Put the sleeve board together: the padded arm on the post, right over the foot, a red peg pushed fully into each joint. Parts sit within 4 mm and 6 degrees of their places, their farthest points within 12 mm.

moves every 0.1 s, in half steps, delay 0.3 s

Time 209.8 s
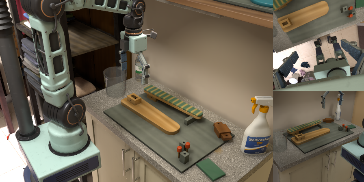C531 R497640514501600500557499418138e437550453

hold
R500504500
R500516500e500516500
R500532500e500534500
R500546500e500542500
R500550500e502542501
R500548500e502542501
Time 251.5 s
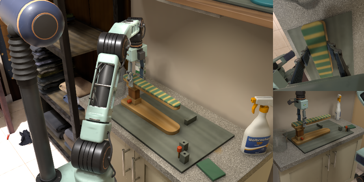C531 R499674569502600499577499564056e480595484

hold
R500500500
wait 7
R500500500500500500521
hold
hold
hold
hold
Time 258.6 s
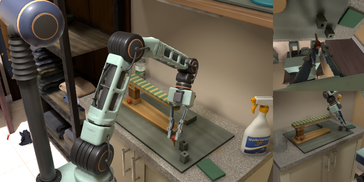C531 R535688485483584449589491455018e492589470

R437492570525502474500
R437492570525502474500
R437494570525502474500
R437492570525502474500
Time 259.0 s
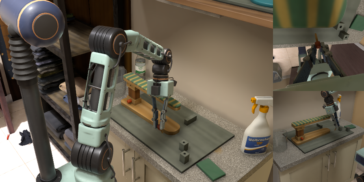C531 R521687501501594466586482452018e478581461

R437492570525502474500
R438492569524502475500
R437492570524502475500
R437492573525502474500
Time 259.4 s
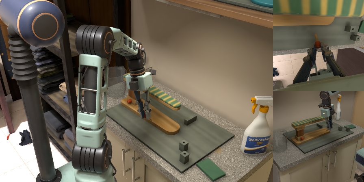C531 R507685517520597483581474447018e470578454

R438492571523502473500
R438492569523502473500
R437492570525500474500
R437490570526500472500
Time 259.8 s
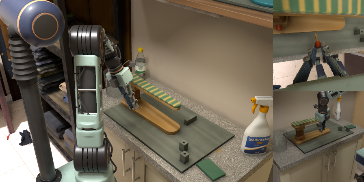C531 R493683532539592500574469441018e464578453

R441490571526502472500
R460494560524502475500e453520539
R481496551523500477500
R500496533518500483500
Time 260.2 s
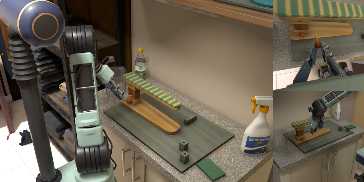C531 R479681548557581516567466434018e457580461

R510498517511500488500
R508498506
R504500501
hold
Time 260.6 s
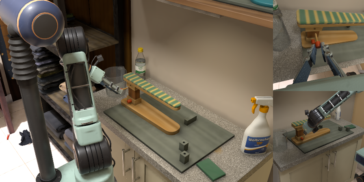C531 R475680557568568526561466428018e449584468

hold
R507500508501500498500
R512500514
R514500515
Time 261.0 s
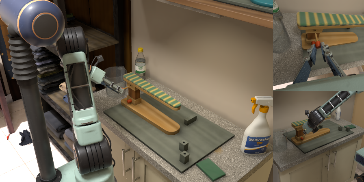C531 R476680558569567527561466428018e448585468

R513500512
R514500511
R514500511
R510500507
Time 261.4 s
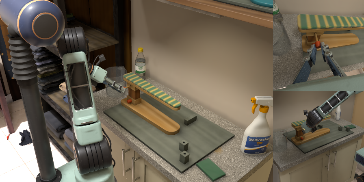C531 R478680560570566527561466428018e448585470

hold
hold
R503502502498502499517
hold
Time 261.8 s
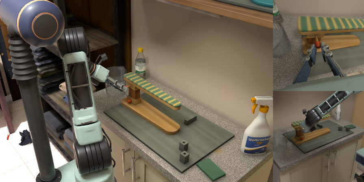C531 R480680562570566527561466428018e449586471

R503502500500500500500
hold
hold
R499500502
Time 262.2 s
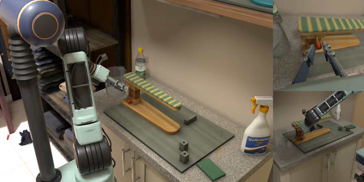C531 R481681562570566526560465428028e449586472

hold
hold
hold
R491490496499498502540
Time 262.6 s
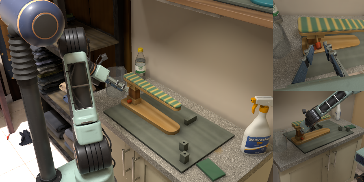C531 R481680562570566527560466428035e449586471

R479480492496494502540
R474470491492486504540
R476466495488480506540
R493470500486474509540
R508478506482472511540
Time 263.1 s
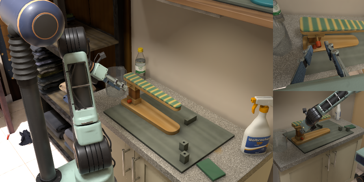C531 R478677561568567528563465431050e449585470

R516480509480470510536
R514480511482470511500
R514482511482470511500
R516484512482470511500
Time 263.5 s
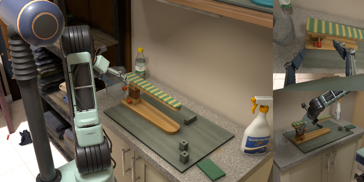C531 R477671561558575532577462449105e454581462

R514486511483470510500
R514486508483470510500
R514490508482470511500
R516496509482470511500
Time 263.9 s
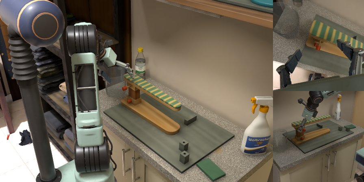C531 R480668564546583532588463471120e459579459

R516500509483468510500
R513500510483468510500
R516502509480470510500
R516508509480470510500
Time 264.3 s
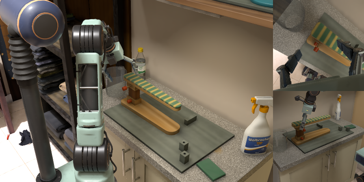C531 R484666566530591528595469500120e464580460

R516510509483470510500
R516510509483470510500
R514510508482470511500
R514514508482470511500
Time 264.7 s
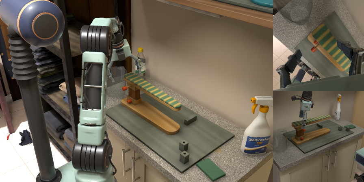C531 R486666568519596521594476523120e469582466

R514520508483472510500
R511528506487476508500
R505542504488480506500
R503550502491484506500
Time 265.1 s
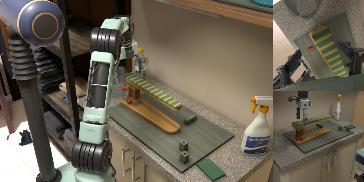C531 R490669570506599509587490549120e475587475

R502544501495490504500
R500526500497494500500
R498512499
hold
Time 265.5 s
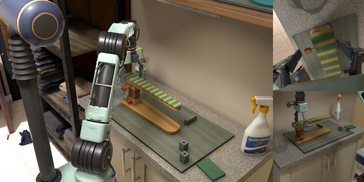C531 R491677570501600501580498561120e479594483

hold
hold
R500502500499500502460
R504502501499500502460
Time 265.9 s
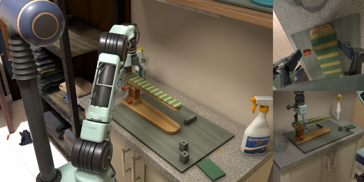C531 R491681570501600500578499563120e480595484

R511498506502500501460
R514492511502500501460
R514492511500500500465
R508498509
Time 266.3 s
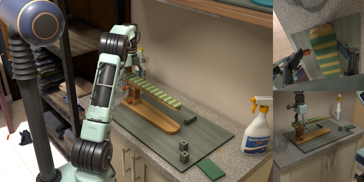C531 R492681570500600500578500563103e480595485

R501502506
R498504506
R497514508501502498500
R495522506
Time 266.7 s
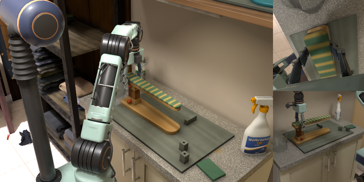C531 R494680572500600500578500563068e482597486

R496522505500500500504
R498520503
R499512502
R500504500
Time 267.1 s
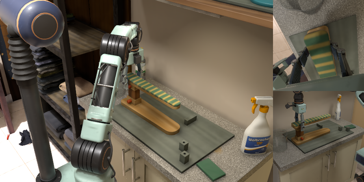C531 R494680573500600501579500562068e481597487

R500502500
hold
hold
R499502502500500500519
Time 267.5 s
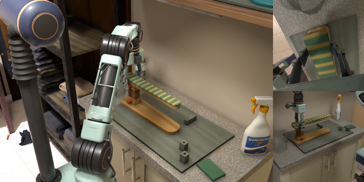C531 R494681573499600500579500562068e482597487

hold
hold
hold
hold
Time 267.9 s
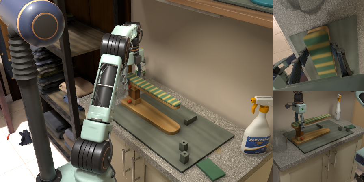C531 R494681573500600500579500562068e481597487

hold
hold
R501500498
hold
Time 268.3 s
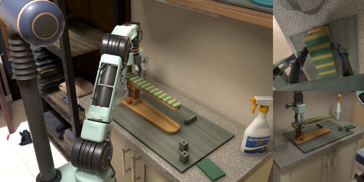C531 R494681573500600500579500562084e481597487

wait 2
R500488500
R500470500
R500442500
R500422500
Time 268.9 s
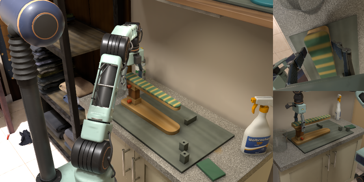C531 R494681573500600500579500562088e481597487

R500414500
R500418500
R502438501
R500462500
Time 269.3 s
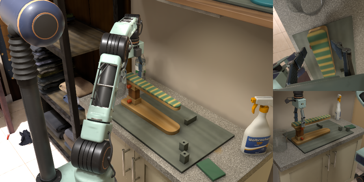C531 R494669573500600501579500562088e481596486

R499484502
hold
hold
hold
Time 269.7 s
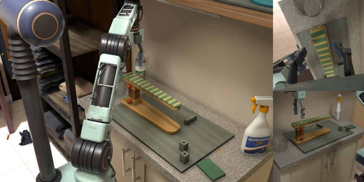C531 R494655573500600500579500562088e481597486

hold
hold
hold
hold
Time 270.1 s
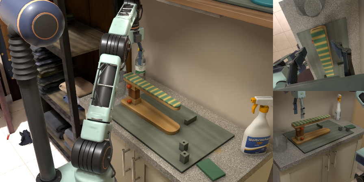C531 R494655573500600500579500562088e480597487

hold
hold
hold
hold
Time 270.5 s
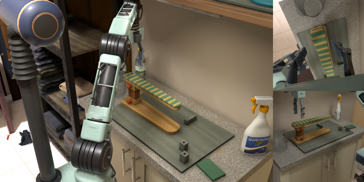C531 R494655573500600500579500562088e480597487

done
